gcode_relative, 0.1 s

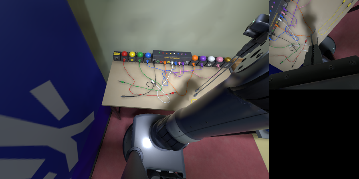R 361 -247 443, 9 -5 -99, -57 -82 -1, 3. Base. Head 5 62. Camera 5 158 729, 47 4 -88, 9 -100 0

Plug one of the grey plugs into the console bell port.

G91 G1 X0.0 Y0.0 Z0.0 A0.0 B0.0 C0.0 S0.0
